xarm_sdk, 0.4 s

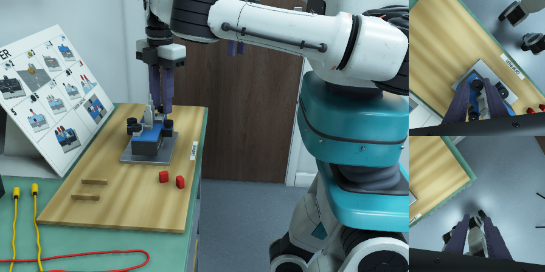R 301 -302 209, 0 0 -100, -66 -75 0, 31. L 480 -86 105, 0 1 -100, -84 54 0, 31. Base. Camera 278 780 469, 9 -89 -45, -99 -11 3
right.set_servo_cartesian([301.4, -301.5, 209.3, -180.0, -0.1, -41.3])
right.set_gripper_position(209)
left.set_servo_cartesian([480.2, -85.6, 104.9, 179.8, 0.4, -122.8])
left.set_gripper_position(205)
base.move(0.0, 0.0, 0.0)

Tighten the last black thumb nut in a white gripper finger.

right.set_servo_cartesian([301.3, -301.3, 209.2, -180.0, -0.1, -41.3])
left.set_servo_cartesian([480.2, -85.5, 105.7, 180.0, -0.1, -71.4])
